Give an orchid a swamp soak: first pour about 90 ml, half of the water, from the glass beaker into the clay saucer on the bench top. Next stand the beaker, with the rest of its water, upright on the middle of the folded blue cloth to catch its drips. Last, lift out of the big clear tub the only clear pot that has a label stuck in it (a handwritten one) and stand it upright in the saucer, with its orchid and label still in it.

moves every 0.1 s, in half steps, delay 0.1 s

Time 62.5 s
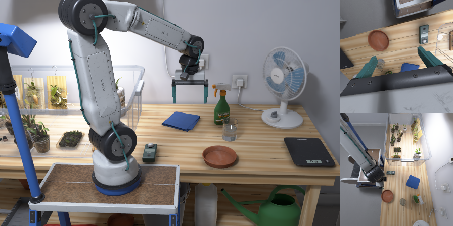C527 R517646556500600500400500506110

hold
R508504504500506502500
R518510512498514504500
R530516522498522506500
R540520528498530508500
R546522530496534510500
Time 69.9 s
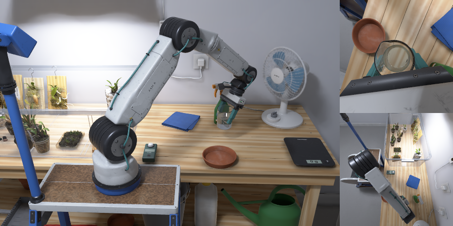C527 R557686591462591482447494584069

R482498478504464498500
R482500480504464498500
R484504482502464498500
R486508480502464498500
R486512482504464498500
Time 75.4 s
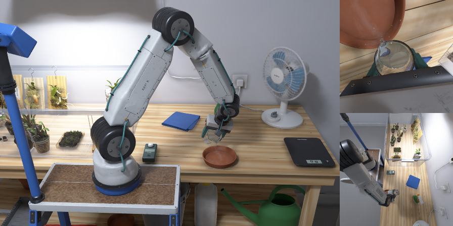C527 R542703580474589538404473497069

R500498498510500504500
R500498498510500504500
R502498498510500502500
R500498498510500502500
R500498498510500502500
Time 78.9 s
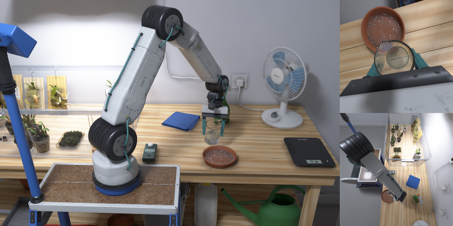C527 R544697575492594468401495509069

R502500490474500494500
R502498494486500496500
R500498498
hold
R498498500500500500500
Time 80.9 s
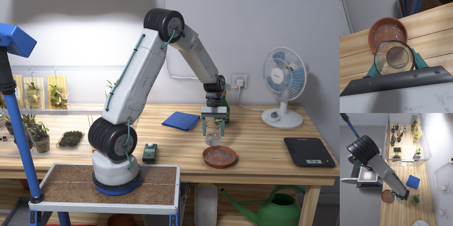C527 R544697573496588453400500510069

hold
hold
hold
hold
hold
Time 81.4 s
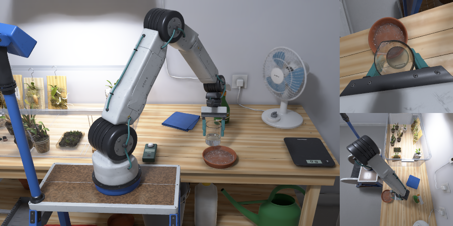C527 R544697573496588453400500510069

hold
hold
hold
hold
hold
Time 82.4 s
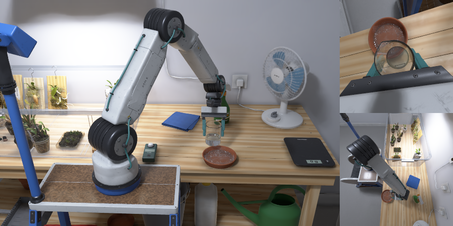C527 R544697573496588453400500510069

R475494552500492500500
R469494564500488500500
R465494574500480500500
R463496580500474500500
R463496580500472500500
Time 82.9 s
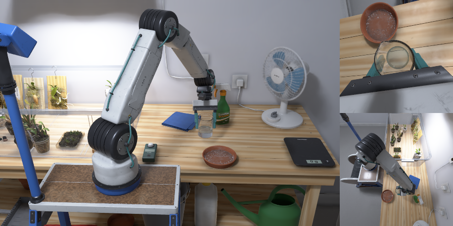C527 R536696591502588453400500497069

R463496582500470500500
R463496582500470500500
R463498582500470502500
R463498582500470502500
R463496582502470500500
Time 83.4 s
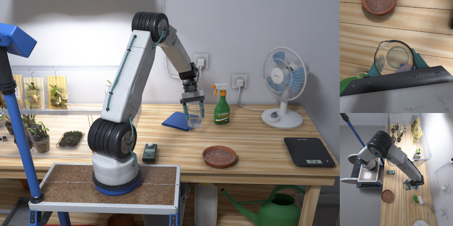C527 R525695613515588455405500468069

R463498582502470500500
R463498580500470500500
R467506572500474500500
R471512562500480500500
R480520544500488500500
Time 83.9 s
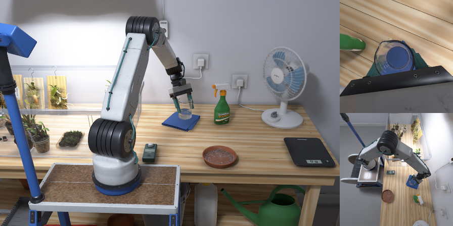C527 R516696635526588461417500444069

R488522526502494500500
R496514510
hold
hold
hold
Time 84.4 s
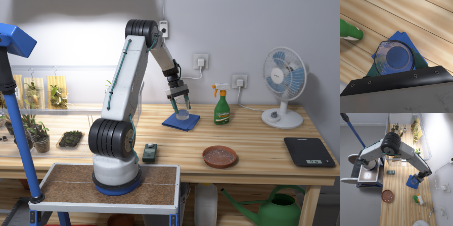C527 R513699640528588462420500441069

hold
R500498500
hold
hold
hold
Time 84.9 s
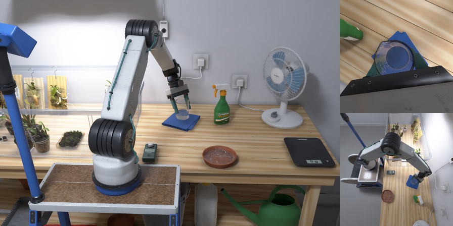C527 R513699640528588462419500441069

hold
hold
hold
R500502500
R500506500
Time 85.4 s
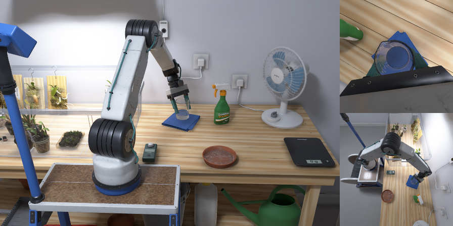C527 R513699640528588462419500441069

R500508500
R500508500
R500508500
R500508500
R500508500
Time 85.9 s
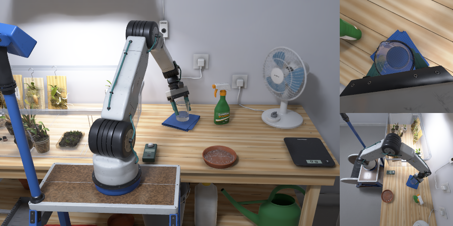C527 R513702640528588462419500441069

R500508500
R500508500
R500498500
hold
hold
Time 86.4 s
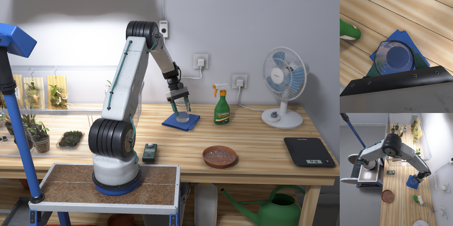C527 R513703640528588462419500441069

hold
hold
hold
hold
hold
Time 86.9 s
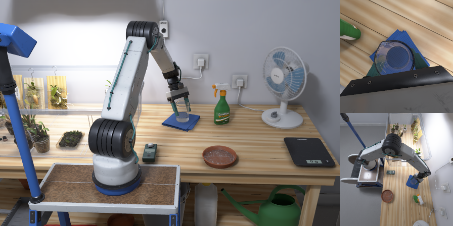C527 R513703640528588462419500441069

hold
R500500500500500500523
hold
hold
hold
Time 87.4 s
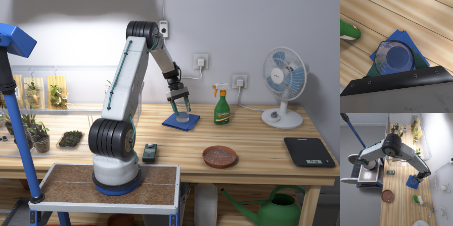C527 R513703640528588462419500441080

hold
hold
hold
hold
hold
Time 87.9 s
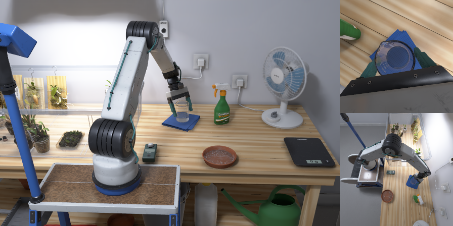C527 R513703640528588462419500441092

hold
hold
hold
hold
hold
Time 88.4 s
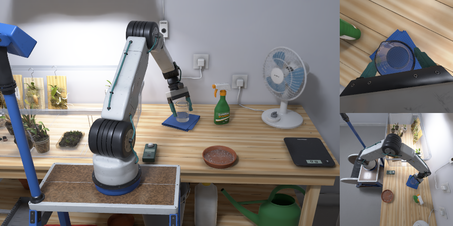C527 R513703640528588462419500441092

R496482506
R490464512
R486446518
R484436522
R480426524
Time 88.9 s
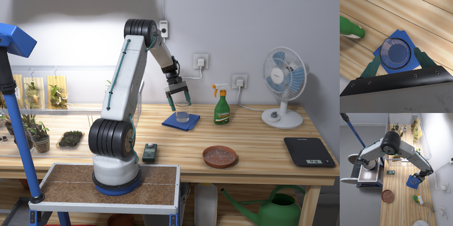C527 R511694643528588462420500441092

R478422522
R474416512498506504500
R468410502498512506500
R460406492500516508500
R454402486500520510500
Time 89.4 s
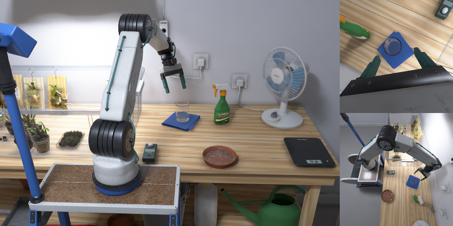C527 R503670646523589460416497446092

R450402479498522512500
R444408477496522512500
R432420471496524512500
R420434465494526512500
R408446461492526510500
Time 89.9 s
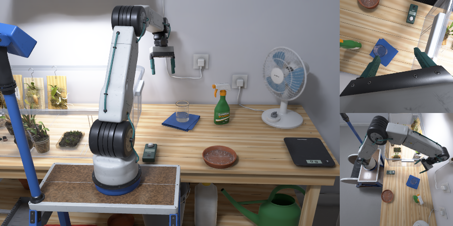C527 R487646640504590456407487465092

R400462459490526508500
R398474457490524508500
R396482457490524508500
R394490457490524508500
R394498457488524508500
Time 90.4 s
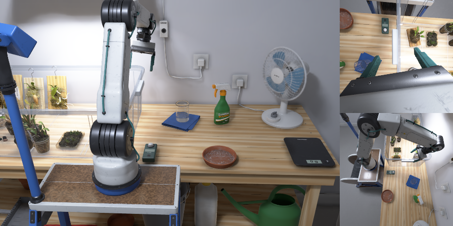C527 R459637628486585449403478489092

R396508457488524506500
R398516457486524504500
R400522459486524504500
R400530461486524504500
R404536461484522504500
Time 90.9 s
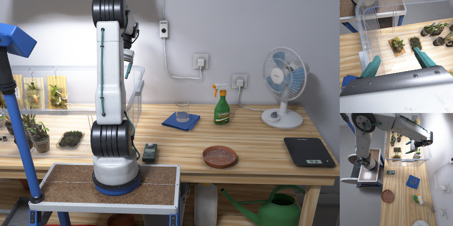C527 R431640616471578444404474514092

R408542461484522502500
R410546461484524502500
R412546463484524502500
R414550465482522500500
R416554467482520500500
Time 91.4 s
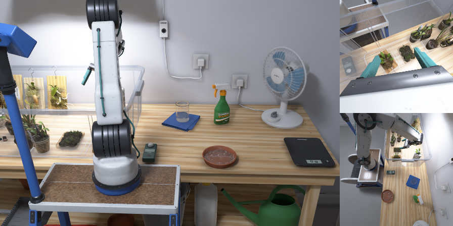C527 R406651605458568440410477537092

R418556467484522500500
R420556467484522500500
R422558467482520500500
R422560469482520500500
R424560469482520498500
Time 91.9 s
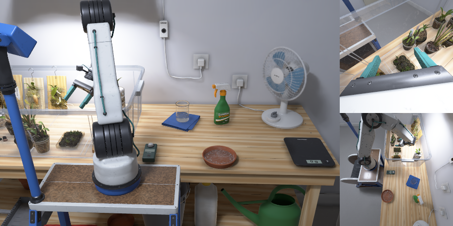C527 R383666596446558439419486557092

R426562471482520498500
R428562471484520498500
R432560473484520498500
R444552477486516500500
R458540484490512500500
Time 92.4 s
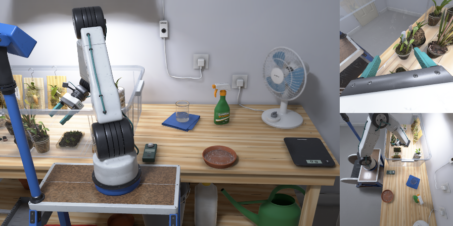C527 R364682588436549440431498572092

R478522490
hold
R502502500500502500500
hold
hold
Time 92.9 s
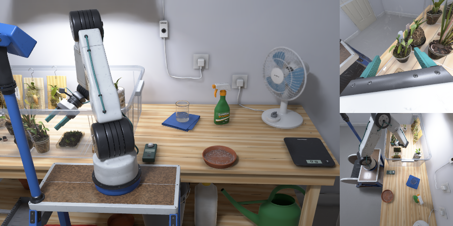C527 R360686587434547442434500575092

hold
hold
hold
hold
hold
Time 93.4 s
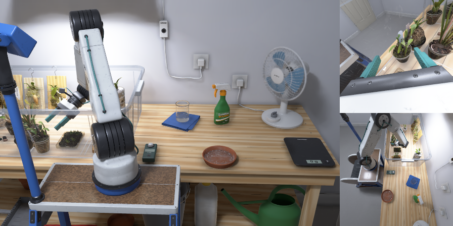C527 R360686587434547442434500575092

hold
hold
hold
hold
hold
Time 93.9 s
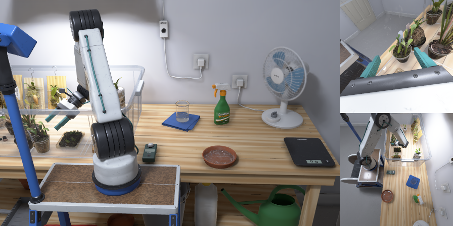C527 R360686587434547442434500575092

hold
hold
hold
hold
hold
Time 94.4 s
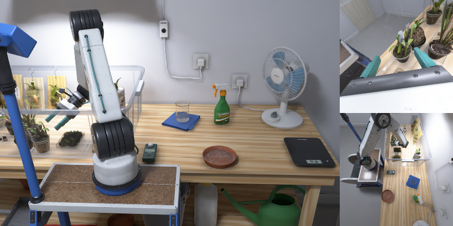C527 R360686587434547442434500575092

hold
hold
hold
hold
hold
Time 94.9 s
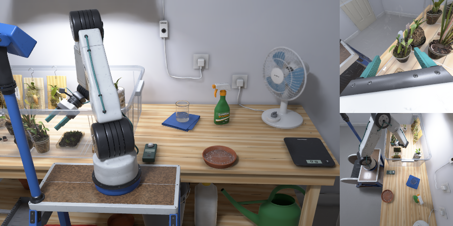C527 R360686587434547442434500575092

hold
hold
hold
hold
hold
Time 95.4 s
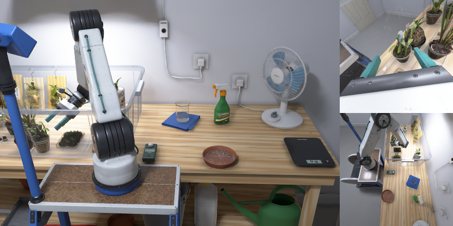C527 R360686587434547442434500575092

hold
hold
hold
hold
hold
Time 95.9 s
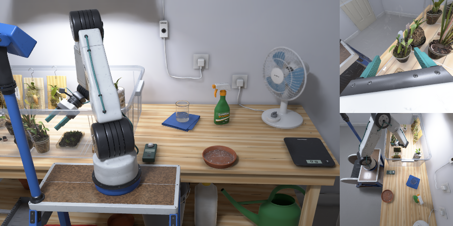C527 R360686587434547442434500575092

hold
hold
hold
hold
hold
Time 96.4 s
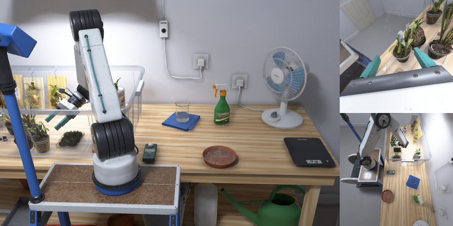C527 R360686587434547442434500575092

hold
hold
hold
hold
hold
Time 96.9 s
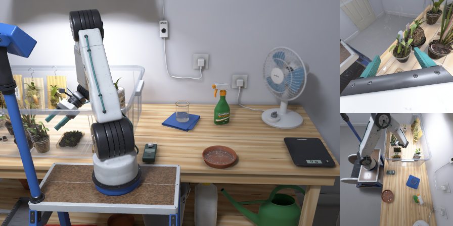C527 R360686587434547442434500575092

hold
hold
hold
hold
hold
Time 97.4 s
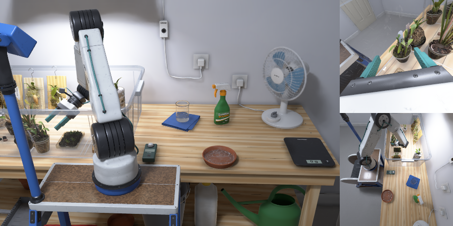C527 R360686587434547442434500575092

hold
hold
hold
hold
hold
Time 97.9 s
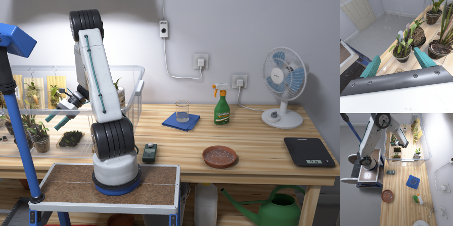C527 R360686587434547442434500575092

hold
hold
hold
hold
hold
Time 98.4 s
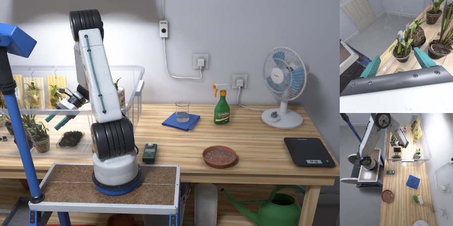C527 R360686587434547442434500575092

hold
hold
hold
hold
hold
